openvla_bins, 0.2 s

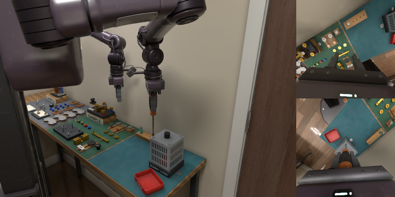R 20 34 883, 1 93 36, -12 -36 93, 29. L -156 -5 1141, 1 94 35, 24 34 -91, 44. Base. Camera 647, -1 -93 -36

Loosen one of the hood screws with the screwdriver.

127 128 128 129 205 157 1 128 128 128 128 128 128 103 128 128 128
